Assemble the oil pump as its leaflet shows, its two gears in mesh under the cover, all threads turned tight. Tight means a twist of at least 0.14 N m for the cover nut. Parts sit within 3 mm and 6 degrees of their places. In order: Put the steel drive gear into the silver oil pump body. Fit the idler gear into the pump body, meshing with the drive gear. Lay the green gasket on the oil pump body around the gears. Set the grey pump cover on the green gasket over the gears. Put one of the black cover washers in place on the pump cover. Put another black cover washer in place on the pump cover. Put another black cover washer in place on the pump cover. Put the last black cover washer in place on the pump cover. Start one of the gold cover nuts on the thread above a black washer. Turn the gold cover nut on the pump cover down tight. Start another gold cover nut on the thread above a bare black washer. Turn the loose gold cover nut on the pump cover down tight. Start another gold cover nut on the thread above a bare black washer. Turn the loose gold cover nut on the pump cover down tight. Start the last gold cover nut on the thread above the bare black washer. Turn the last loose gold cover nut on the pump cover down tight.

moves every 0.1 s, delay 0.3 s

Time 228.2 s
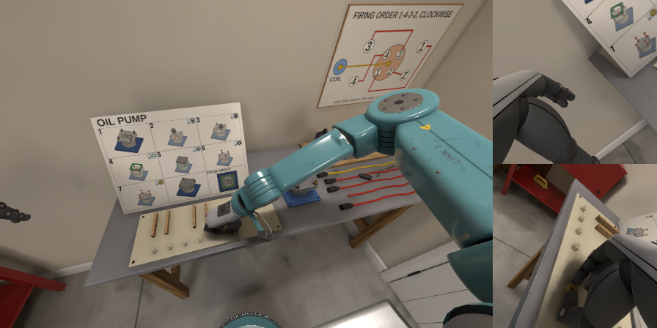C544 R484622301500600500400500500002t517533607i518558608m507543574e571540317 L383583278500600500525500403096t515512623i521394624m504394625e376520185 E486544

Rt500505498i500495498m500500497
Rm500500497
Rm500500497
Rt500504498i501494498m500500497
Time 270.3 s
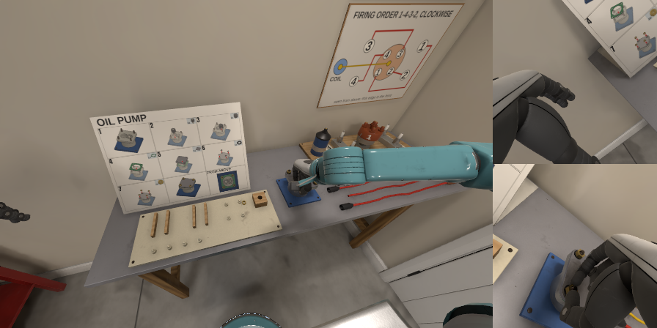C544 R542605331500600500496500600002t516534606i519558609m507544563e616547293 L383583278500600500525500403096t515512623i521394624m504394625e376519185 E486544

R501501500500507500500
Rt506520487m500501499
R501501500
hold
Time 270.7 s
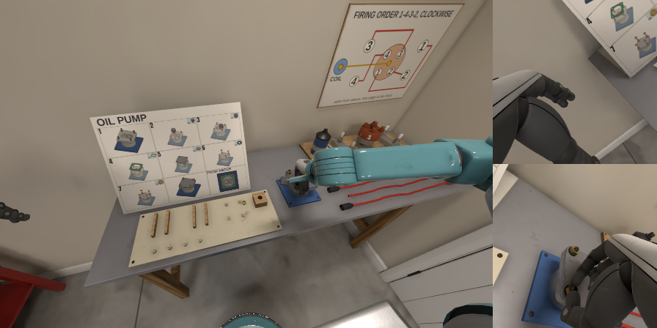C544 R542605331500600500513500599002t515534606i519558609m507544563e612547297 L383583278500600500525500403096t515512623i521394624m504394625e376519184 E486544

Rt506518490i504481487
Rt503509496i502491495
Rt500499500i501500500
Ri500501500
Rt500498500i499502500
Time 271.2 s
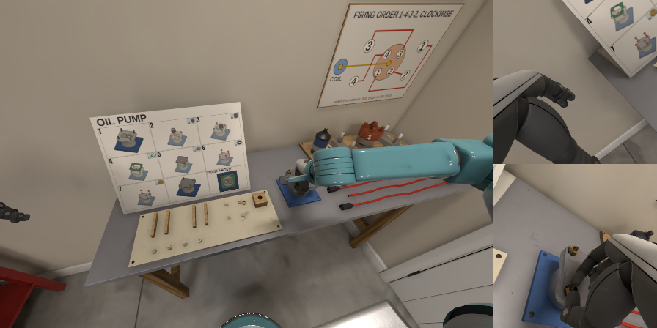C544 R542605331500600500514500599002t515534607i519558609m507545562e611547297 L383583278500600500525500403096t515512623i521394624m504394625e376519184 E486544

Rt499497500i499503500
Rt499495502i499504500
Rt500497500i499505500m500499503
Rt502499499i499503499m500499506
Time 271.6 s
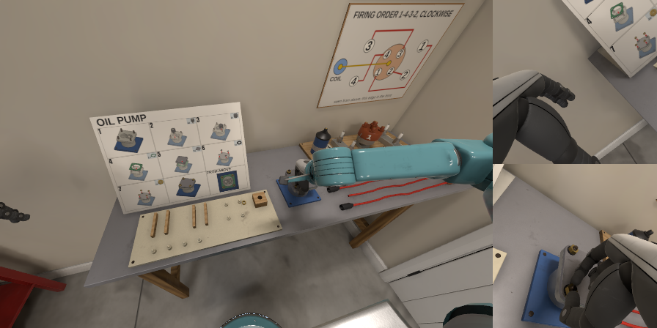C544 R542605331500600500514500599004t515533606i519559609m507545562e611548297 L383583278500600500525500403096t515512623i521394624m504394625e376519184 E486544

Rt502501499
Rt502501500m500500506
Rm499500506
hold
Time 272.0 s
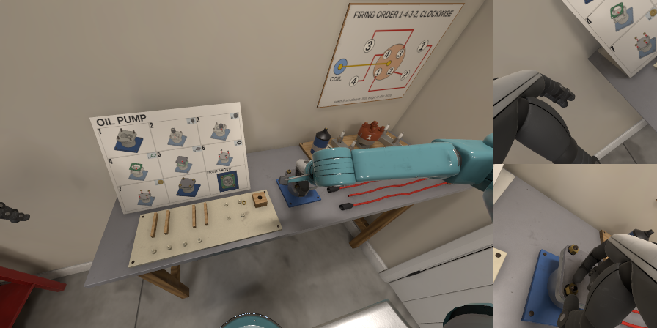C544 R542605331500600500514500599010t515529607i518564608m507544565e611548297 L383583278500600500525500403096t515512623i521394624m504394625e376519184 E486544

Rm500500503
hold
hold
R500487500t500498500i499502500
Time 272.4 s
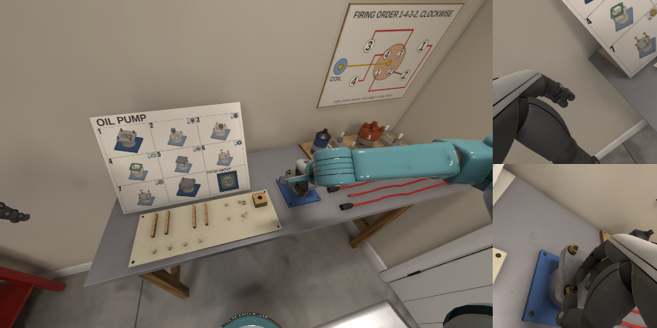C544 R542605331500600500514500599009t517530607i518564608m506544573e611548297 L383583278500600500525500403096t515512623i521394624m504394625e376519184 E486544

R498476500500497500500
R488480498500482500500i500501500
R477493497500465499500
R471500496500455500500
R469502496499452500500e504495496
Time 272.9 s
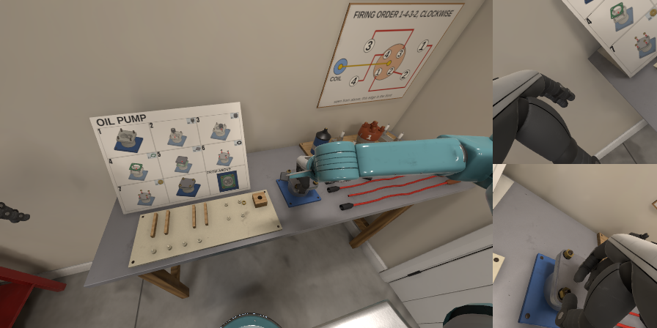C544 R541599331500600500510500600011t517529607i517566608m507544574e612545297 L383583278500600500525500403096t515512623i521394624m504394625e376519184 E486544

R469504496500450500500e500495500
R469506497500450501500e495497505
R470509497500450501500e490499510
R471511497500450501500
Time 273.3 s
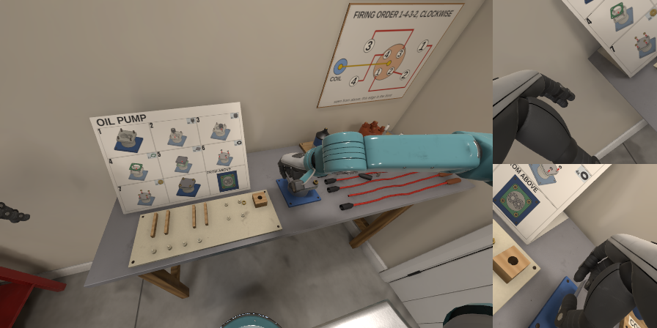C544 R531599329501600499456501590011t517528607i518566608m507544574e614544295 L383583278500600500525500403096t515512623i521394624m504394625e376519184 E486544

R471512497500451501500
R472513497500452500500
R472514497500452500500
R472515496500451500500
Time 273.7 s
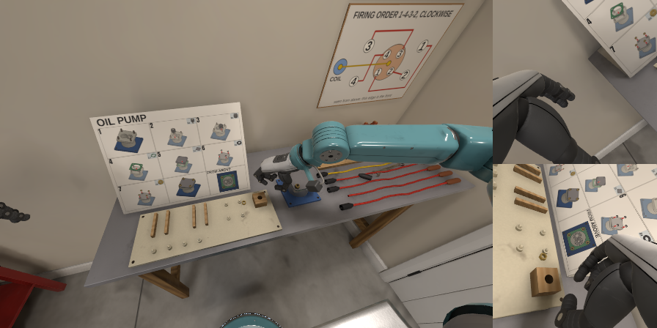C544 R517603328501600500405501531011t517528607i518566608m507544574e606544302 L383583278500600500525500403096t515512623i521394624m504394625e376519185 E486544

R472515496500450501500
R473515496500450501500
R480516497500452500500e443513514
R489516498500456500500e449507509
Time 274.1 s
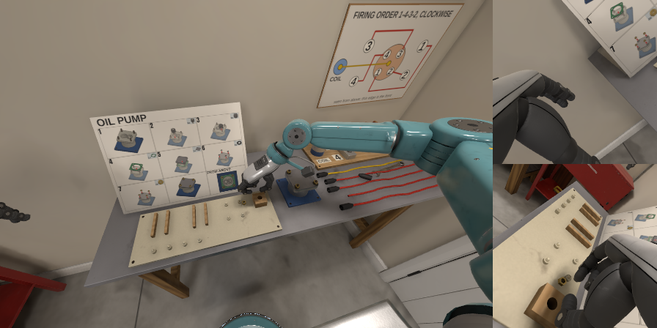C544 R507608327501600500404501471011t517528607i518566608m507544574e593549309 L383583278500600500525500403096t515512623i521394624m504394625e376519184 E486544

R496511500500471500500
R499504501501488500500
R501501501501498500500
R501500500
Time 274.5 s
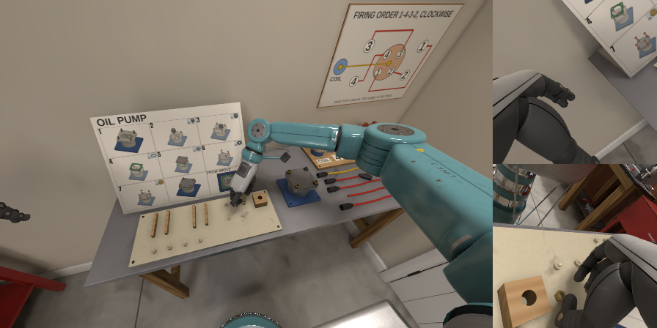C544 R499615325500600500444500417011t517528607i518566608m507544574e570555316 L383583278500600500525500403096t515512623i521394624m504394625e376519184 E486544

hold
R500503500
R500509500
R500513500
